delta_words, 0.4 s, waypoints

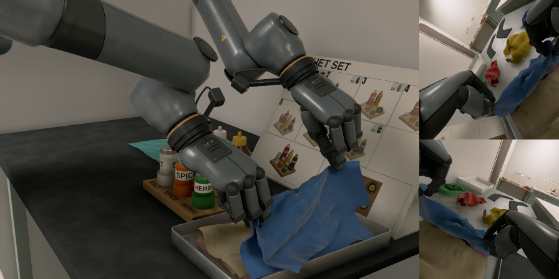R 64 300 626, 30 95 9, 59 -11 -80, 0, tips 16 41 122, 24 53 123, 6 45 63, -14 43 56. L 205 243 726, 32 94 8, -49 9 87, 0, tips 16 -39 123, 24 -53 124, 6 -45 63, -14 -43 56. Base. Camera 390, 0 28 96, 100 -1 0

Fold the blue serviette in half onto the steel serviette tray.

R left 13 down 16 away 21 tipaway 3 tipleft 3t503515494i499486494m500500500r500500500 L left 15 down 16 away 25 tipaway 3 tipleft 3t502491497i499508497m500500500r500501500 B500500500
